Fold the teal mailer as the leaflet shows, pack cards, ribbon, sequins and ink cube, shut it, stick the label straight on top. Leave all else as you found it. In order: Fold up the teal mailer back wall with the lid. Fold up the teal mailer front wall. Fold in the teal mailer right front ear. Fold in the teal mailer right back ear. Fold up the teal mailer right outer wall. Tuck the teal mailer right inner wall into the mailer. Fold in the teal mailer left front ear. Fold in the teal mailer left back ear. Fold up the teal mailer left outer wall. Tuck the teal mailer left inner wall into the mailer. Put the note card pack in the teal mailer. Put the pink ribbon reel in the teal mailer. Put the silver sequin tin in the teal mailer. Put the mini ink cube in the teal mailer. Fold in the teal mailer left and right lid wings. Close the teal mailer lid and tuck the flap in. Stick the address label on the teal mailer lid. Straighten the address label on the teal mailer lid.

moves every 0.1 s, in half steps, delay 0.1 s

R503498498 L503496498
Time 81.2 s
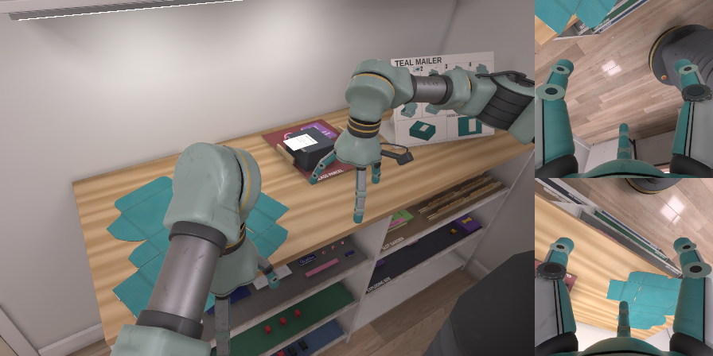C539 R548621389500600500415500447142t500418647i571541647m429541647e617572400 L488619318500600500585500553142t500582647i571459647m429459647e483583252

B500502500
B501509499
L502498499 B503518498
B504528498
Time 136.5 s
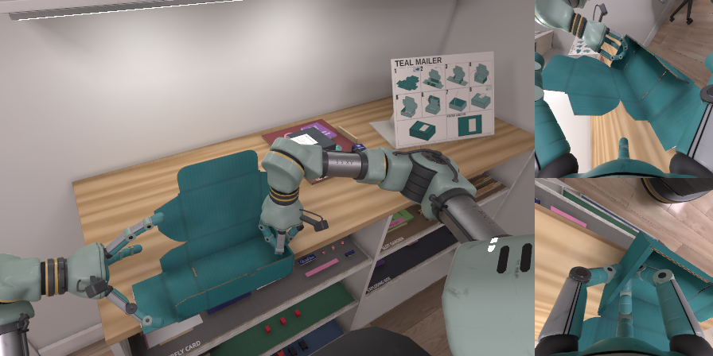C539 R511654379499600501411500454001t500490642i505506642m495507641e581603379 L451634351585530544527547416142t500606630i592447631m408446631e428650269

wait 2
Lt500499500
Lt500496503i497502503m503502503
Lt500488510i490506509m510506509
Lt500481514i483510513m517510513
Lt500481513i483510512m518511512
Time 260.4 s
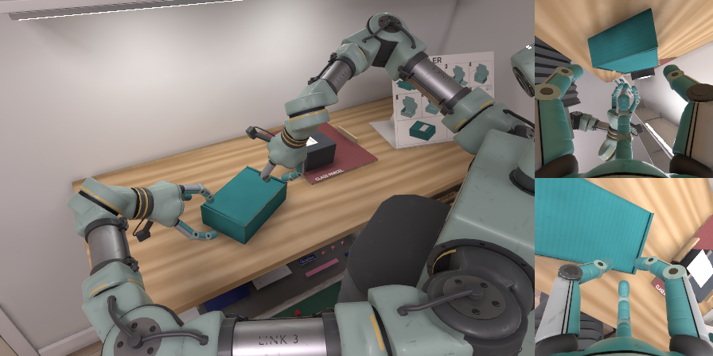C539 R510634422478590539566484573036t500474647i523513647m477513646e569557448 L469631388561554558423524558083t500568647i560465646m491495647e469606293

R560500590564438446500 L534484495488468548500e502456451
R560502590563442441500 L528486496493474536500e502464467
R557506589561446441500 L520490498496482525500e502474478
R553516590554454442500
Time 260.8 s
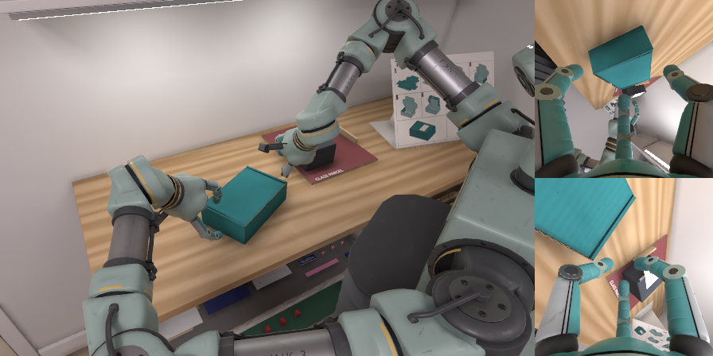C539 R519634437484577562528444578036t500474647i523513647m477513646e569548442 L473630387533572561409505542083t500568647i560465646m491495647e470599283

R540526583541464454500
R525536569526478469500
R513534548
R506522527
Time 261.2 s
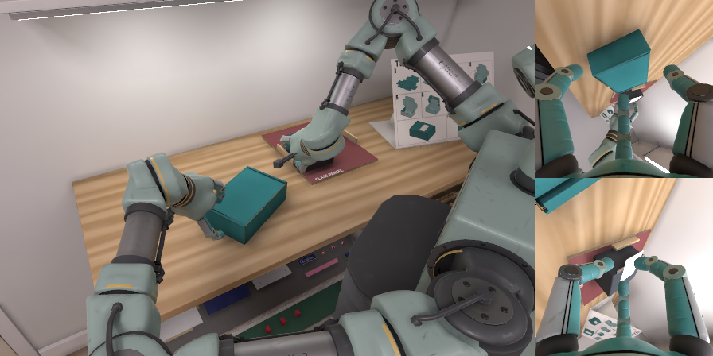C539 R525637451487563576494423563036t500474647i523513647m477513646e567546437 L474629386526574562407500538083t500568647i560465646m491495647e470597281

hold
hold
R503498501500500500500
hold
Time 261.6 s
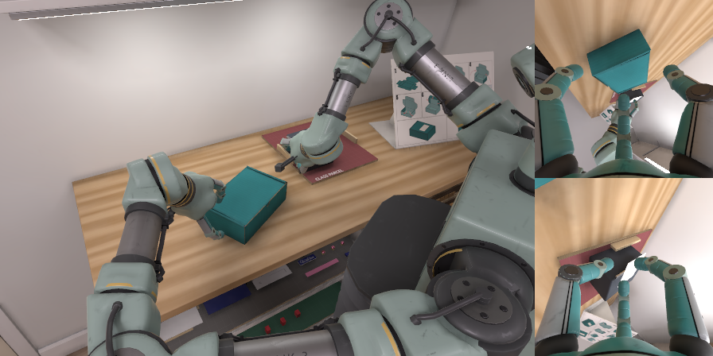C539 R526640454488562578491421561036t500474647i523513647m477513646e566548438 L474629387526574562407500538083t500568647i560465646m491495647e470597281

R502498503 Lt500488499i496502500
R500500521 Li495503500
R497500539 Lt500489499i495503500
R493500557 Lt500493500i495503500
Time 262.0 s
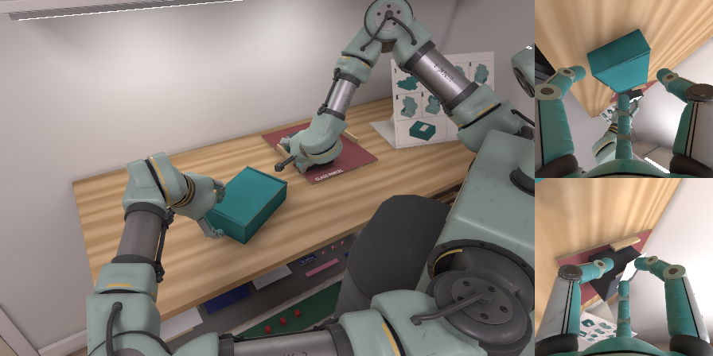C539 R526640456488562578491422561036t500474647i523513647m477513646e566548438 L474629386526574562407500538073t500558647i557467646m491495647e470597281

R491498562e527520540 Lt500494500i495503500
R493496557e529524543 Lt500495500i495503500
R496496546e524524539 Lt500495500i495503500
R501496530e515518526 Lt500495500i495503500
